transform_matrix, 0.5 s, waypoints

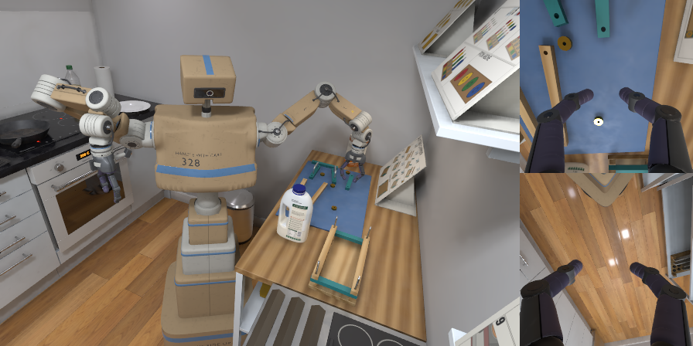R 293 -311 257, 1 0 -100, 80 61 0, 62, tips 0 -40 146, 0 39 147. L 10 687 119, 0 -2 -100, 55 83 -1, 33, tips 0 25 146, 0 -25 146. Base. Camera 1167 -1 837, -85 17 -50, 16 98 7
right matrix: -0.606 0.796 0.005 0.293 0.796 0.606 -0.002 -0.311 -0.005 0.003 -1.000 0.257; gripper: 0.062; thumb: 0.000 -0.040 0.146; index: 0.000 0.039 0.147
left matrix: -0.833 0.553 0.004 0.010 0.552 0.833 -0.015 0.687 -0.012 -0.011 -1.000 0.119; gripper: 0.033; thumb: 0.000 0.025 0.146; index: 0.000 -0.025 0.146
base: 0.000 0.000 0.000

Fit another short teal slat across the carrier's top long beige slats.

right matrix: -0.606 0.796 0.005 0.293 0.796 0.606 -0.002 -0.311 -0.004 0.003 -1.000 0.257; gripper: 0.063
left matrix: -0.838 0.545 0.002 -0.113 0.545 0.838 0.003 0.766 0.000 0.003 -1.000 0.095; index: 0.000 -0.025 0.147
